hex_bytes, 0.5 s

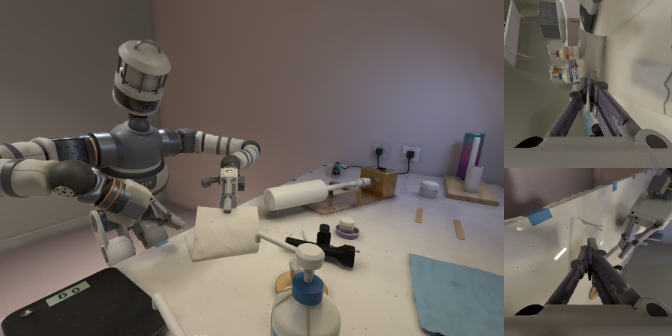R -184 263 524, 63 61 47, 50 -79 36, 0. L -61 245 565, 5 29 -95, -2 96 29, 1. Camera 337, 0 23 97, 100 -1 0

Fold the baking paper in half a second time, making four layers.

7E57DA82480182E7DDFFF80782C8178348067F6FFF
